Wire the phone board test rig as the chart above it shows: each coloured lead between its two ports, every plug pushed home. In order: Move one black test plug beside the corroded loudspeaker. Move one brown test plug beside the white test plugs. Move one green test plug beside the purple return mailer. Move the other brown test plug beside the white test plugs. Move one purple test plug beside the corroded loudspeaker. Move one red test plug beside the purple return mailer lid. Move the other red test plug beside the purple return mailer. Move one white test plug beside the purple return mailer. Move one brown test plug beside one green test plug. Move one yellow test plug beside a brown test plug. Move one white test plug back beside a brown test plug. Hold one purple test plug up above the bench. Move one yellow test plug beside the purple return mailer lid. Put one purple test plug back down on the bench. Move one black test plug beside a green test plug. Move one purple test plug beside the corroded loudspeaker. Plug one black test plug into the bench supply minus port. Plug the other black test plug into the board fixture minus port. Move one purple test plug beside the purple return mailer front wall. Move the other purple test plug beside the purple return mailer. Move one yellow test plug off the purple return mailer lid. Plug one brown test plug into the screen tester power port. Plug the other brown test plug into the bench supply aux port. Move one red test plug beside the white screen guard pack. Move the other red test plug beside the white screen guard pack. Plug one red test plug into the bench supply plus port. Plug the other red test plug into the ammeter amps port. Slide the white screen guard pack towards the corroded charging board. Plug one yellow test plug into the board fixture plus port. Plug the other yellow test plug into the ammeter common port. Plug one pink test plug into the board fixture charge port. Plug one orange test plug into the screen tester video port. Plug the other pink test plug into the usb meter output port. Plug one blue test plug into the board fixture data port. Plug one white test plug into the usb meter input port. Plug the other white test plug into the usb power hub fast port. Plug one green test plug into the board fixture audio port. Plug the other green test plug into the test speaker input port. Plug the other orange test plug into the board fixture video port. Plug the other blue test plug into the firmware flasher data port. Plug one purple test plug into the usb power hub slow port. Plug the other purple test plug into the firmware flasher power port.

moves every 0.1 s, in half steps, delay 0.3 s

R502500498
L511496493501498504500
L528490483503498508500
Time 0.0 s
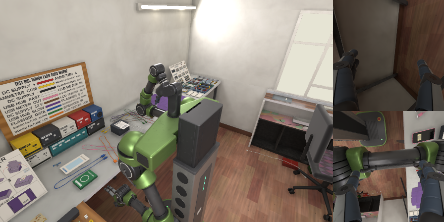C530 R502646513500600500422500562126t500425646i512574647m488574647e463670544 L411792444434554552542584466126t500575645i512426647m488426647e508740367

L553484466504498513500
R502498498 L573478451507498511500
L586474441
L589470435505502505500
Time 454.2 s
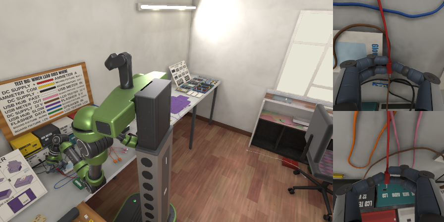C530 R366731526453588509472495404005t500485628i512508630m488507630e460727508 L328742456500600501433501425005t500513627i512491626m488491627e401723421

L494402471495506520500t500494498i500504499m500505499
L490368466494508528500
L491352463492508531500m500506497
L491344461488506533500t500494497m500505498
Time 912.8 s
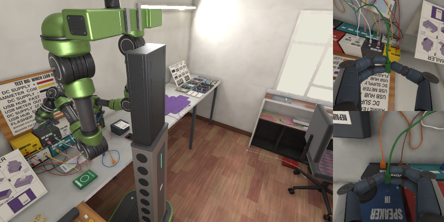C530 R363710561491599505455500411005t500487628i512510630m488509631e443644518 L332654455457588523461505408006t500512627i512489629m488489630e420645408

R498492504500498500500
R495492505
R493492505500496500500
R493496505
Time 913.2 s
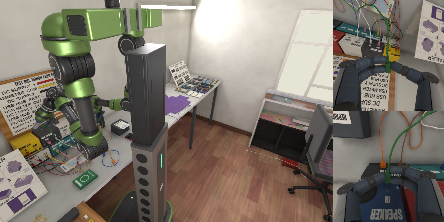C530 R363710561491599505455500411005t500487628i512510630m488509631e442644518 L332654455457588523461505408006t500512627i512489629m488489630e420645408

R494496503
R493498505
R491498505
hold
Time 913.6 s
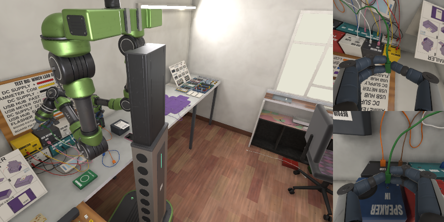C530 R362709562491599505456500410005t500487628i512510630m488509631e441644518 L332654455457588523461505408006t500512627i512489629m488489630e420645408

hold
hold
hold
hold
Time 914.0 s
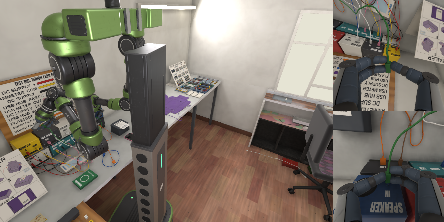C530 R360709563491599504457500410005t500487628i512510630m488509631e440644519 L332654455457588523461505408006t500512627i512489629m488489630e420645408

hold
hold
hold
Rt500507497i500494497m500493496
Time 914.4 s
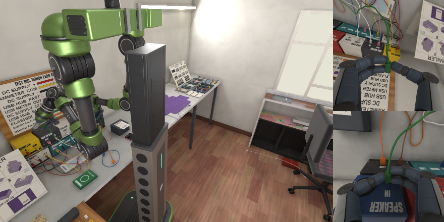C530 R360709563491599505457500410005t500487628i512510630m488509631e440644519 L332654455457588523461505408006t500512627i512489629m488489630e420645408

Rt500509495i500492496m500491495
R498498502
R495498505t500509495
R491498507
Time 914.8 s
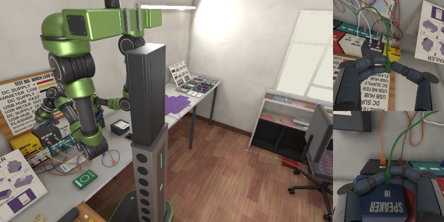C530 R360709563491599505457500410005t500487628i512510630m488509631e440644519 L332654455457588523461505408006t500512627i512489629m488489630e420645408

R491498507t500510494i500491495m500490494
R489498509t500512493i500489494m500488493
R487498508t500513492i500488493m500487492
hold
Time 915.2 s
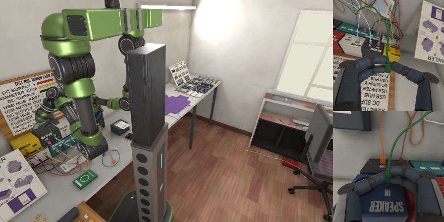C530 R359709564491599504457500410004t500488627i512510630m488509631e439644519 L332654455457588523461505408006t500512627i512489629m488489630e420645408

hold
R493496505
hold
hold
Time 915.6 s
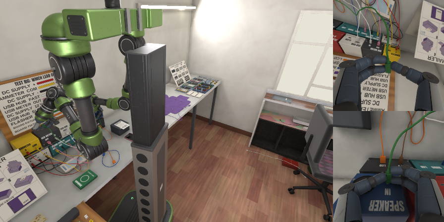C530 R359709564491600504457500410004t500489627i512510630m488509631e437644520 L332654455457588523461505408006t500512627i512489629m488489630e419645408

hold
hold
R491496507
R489496509
R485496510
R482496512
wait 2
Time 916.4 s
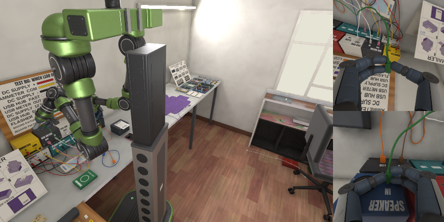C530 R358709564491600504457500410004t500489627i512510630m488509631e437644520 L332654455457588523461505408006t500512627i512489629m488489630e419645409

hold
hold
R498494502
R502494500
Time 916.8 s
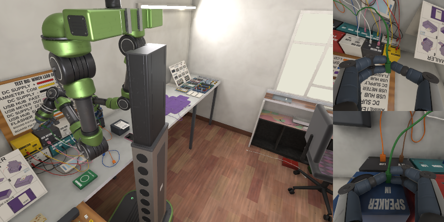C530 R357709565491599505457500410004t500489627i512510630m488509631e436643520 L332654455457588523461505408006t500512627i512489629m488489630e419645409

R502496498
hold
hold
hold
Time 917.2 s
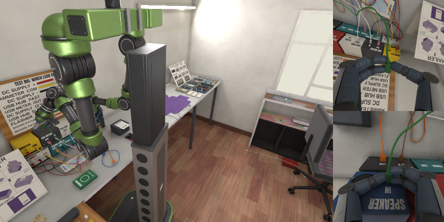C530 R357709565491599505457500410004t500489627i512510630m488509631e436643520 L332654455457588523461505408006t500512627i512489629m488489630e419645409

hold
hold
hold
hold
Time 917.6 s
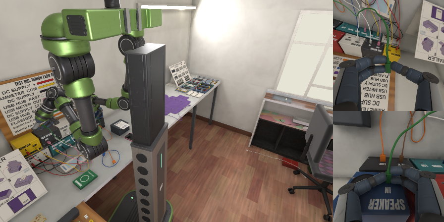C530 R358709565491599505457500410003t500489627i512510630m488509631e437644520 L332654455457588522461505408006t500512627i512489629m488489630e419645408

hold
hold
hold
hold
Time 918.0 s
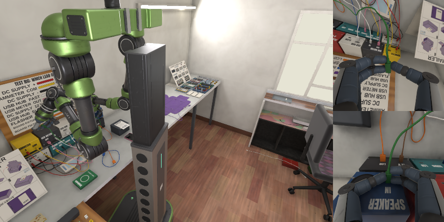C530 R358709565491599504457500410003t500489627i512510630m488509631e437644520 L332654455457588522461505408006t500512627i512489629m488489630e420645408

Rt500507496i500493496m500493495
Rt500499500i500502499m500502498
Rt500493502i500507500m500508499
Rt500493503i500508500m500508500
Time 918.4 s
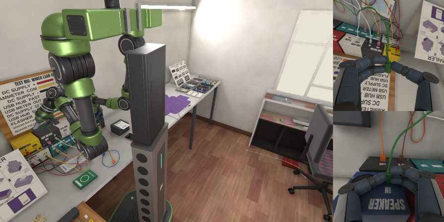C530 R358709565491599504457500410004t500489627i512510630m488509631e437644520 L332654455457588522461505408006t500512627i512489629m488489630e420645408

Rt500493502i500507500m500508500
Rt500497501i500503500m500503500
Rm500501500
Rt500501500i500499500
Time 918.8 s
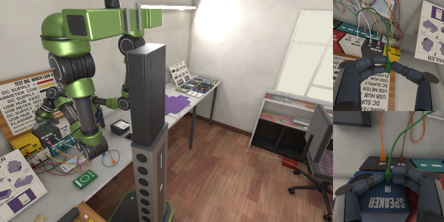C530 R357708565491599505457500410016t500482629i512516630m488516630e437644520 L332654455457588523461505408006t500512627i512489629m488489630e420645408

hold
R504498499
hold
R504498497
R507494495
R513490492
R524476485
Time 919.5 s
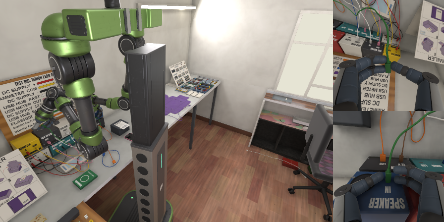C530 R358709565491599505457500410019t500481630i512518630m488518630e437644520 L332654455457588523461505408006t500512627i512489629m488489630e420645408

R537462477
R554444471
R572430473
R592422490498500498500
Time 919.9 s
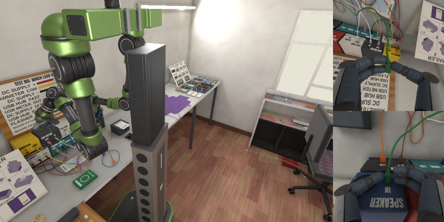C530 R359707564491599505457500410019t500481630i512518630m488518630e439644519 L332654455457588523461505408006t500512627i512489629m488489630e420645408

R608418510497500494500
R619418527495500491500
R626418538495500491500
R630420541497500492500
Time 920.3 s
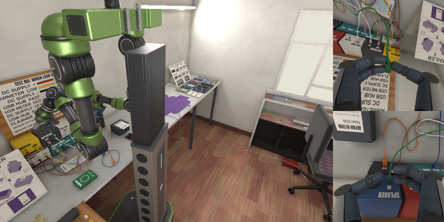C530 R369697560491599505457500410019t500481630i512518630m488518630e450645516 L332654455457588523461505408006t500512627i512489629m488489630e420645408

R628420543497500492500
R620424540497500492500
R608432536497500492500
R587448527
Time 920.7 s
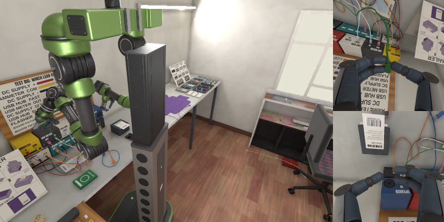C530 R389684565494600502457499410019t500481630i512518630m488518630e461645511 L332654455457588523461505408006t500512627i512489629m488489630e419645408

R564462520499500494500
R539478511
hold
hold
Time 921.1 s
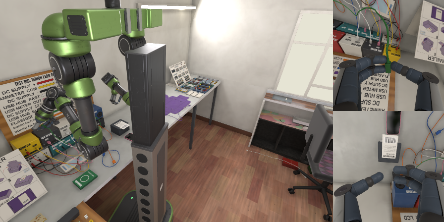C530 R407673571498600500457499410019t500481630i512518630m488518630e465644506 L332654455457588523461505408006t500512627i512489629m488489630e419645409

hold
hold
L502500498
R502506498e500508500 L502506498e500508500
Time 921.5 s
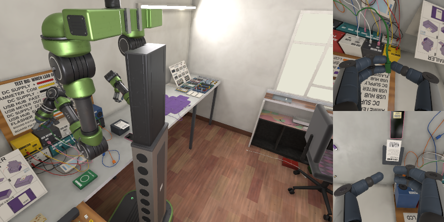C530 R411670573500600500457500410019t500481630i512518630m488518630e466644504 L332654455457588522461505408006t500512627i512489629m488489630e419645409

R502518498e500520500 L502518498e500520500
R502534498e500536500 L502534498e500536500
R500548498e500548500 L502548498e500548500
R500562500e502554498 L502562498e502554496
R502566500e504556497 L502566498e504556497
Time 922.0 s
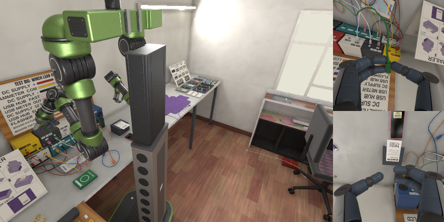C530 R412672573500600500457500410019t500481630i512518630m488518630e466645504 L332656455457588523461505408006t500512627i512489629m488489630e419646408

R502564498e502556498 L502564498e502556496
R502558498e502556498 L502558498e500556498
R502556498e500556500 L502554498e500556500
R502554498e500556500 L502554500e500556500
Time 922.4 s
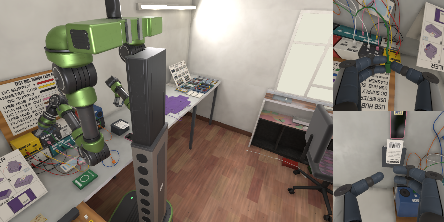C530 R411680573500600500457500410019t500481630i512518630m488518630e466653504 L332664455458588522461505408006t500512627i512489629m488489630e420654408

R502554498e500556500 L502554500e500556500
R502554498e500556500 L502554500e500556500
R502554498e500556500 L502554498e500556500
R502554498e500556500 L502554498e500556500
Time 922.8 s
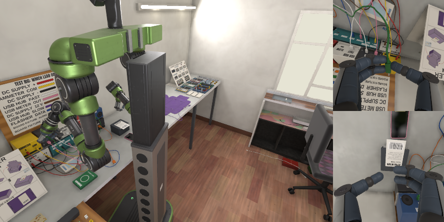C530 R411691573500600500457500410019t500481630i512518630m488518630e466662504 L332675455457588523461505408006t500512627i512489629m488489630e420663408

R502554498e500556500 L502554498e500556500
R502554500e500556500 L502554498e500556500
R502554500e500556500 L502552498e500556500
R502548500e498556502 L502548498e498556502
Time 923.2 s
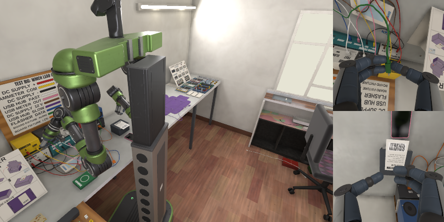C530 R411700573500600500457500410019t500481630i512518630m488518630e466671504 L332684455457588523461505408006t500512627i512489629m488489630e420672408

R502538498e496554503 L502538498e493554505
R500522498
L502510498
hold
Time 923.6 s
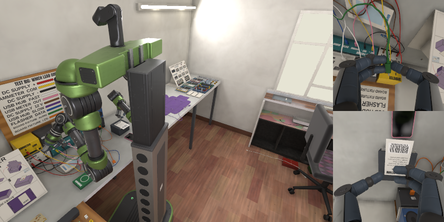C530 R411709573500600500457500410019t500481630i512518630m488518630e466680504 L332693455457588523461505408006t500512627i512489629m488489630e420681408

hold
hold
hold
L506500519497502496500
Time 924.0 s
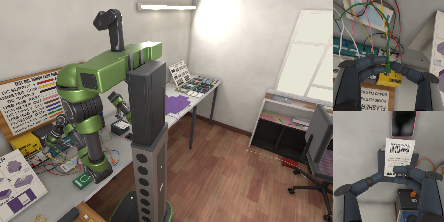C530 R411711573500600500457500410019t500481630i512518630m488518630e465685505 L332695455457588522461505408006t500512627i512489629m488489630e419686409

L509500539493506493500
L515500572491514489500
R502500500 L520500597491520489500
L525500620491526489500
